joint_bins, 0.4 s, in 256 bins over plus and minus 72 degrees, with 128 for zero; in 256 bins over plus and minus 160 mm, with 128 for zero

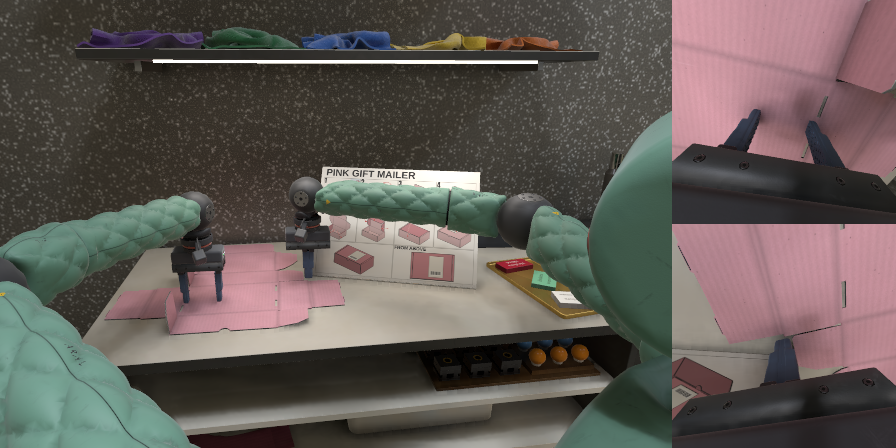R joints 96 22 -92 71 -85 91 -112, 950 -60 20, 0 0 -100, 32 95 0, 0. L joints 103 33 -105 76 102 -84 22, 944 209 15, 0 0 -100, 32 95 0, 64. Torso joints 462. Base. Camera -30 325 505, 86 -41 -32, -43 -90 0

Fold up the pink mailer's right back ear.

128 128 128 128 128 128 128 0 130 131 127 133 128 129 130 151 128 128 128 128
